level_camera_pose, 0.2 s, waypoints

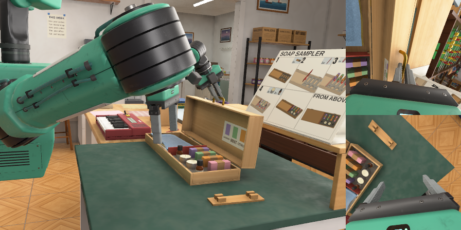R -9 184 779, 10 99 4, -33 8 -94, 107. L 191 135 1221, 53 83 19, 78 -56 28, 9. Base. Camera 379, 1 17 98, 100 -5 0
R498546445510599504467508406107 L548534555553583519578444528009 B500500500

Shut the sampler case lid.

L547533555553582519577443529006
